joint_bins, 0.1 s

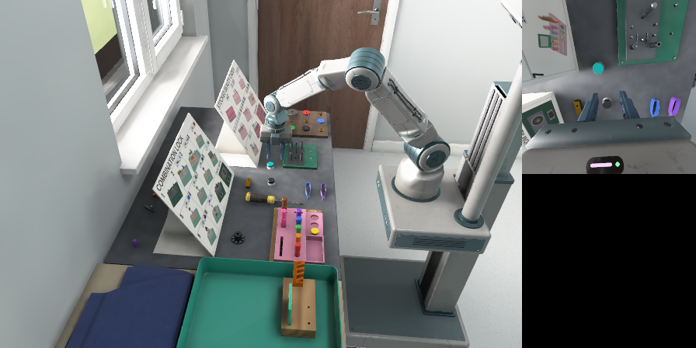R joints -17 36 -39 103 29 51 55, 558 -100 89, 0 0 -100, -100 0 0, 38. Torso joints 469. Base. Camera 492 1189 1005, 7 -79 -61, -100 -9 0

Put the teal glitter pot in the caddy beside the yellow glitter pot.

133 132 129 122 129 131 125 89 128 128 128 128
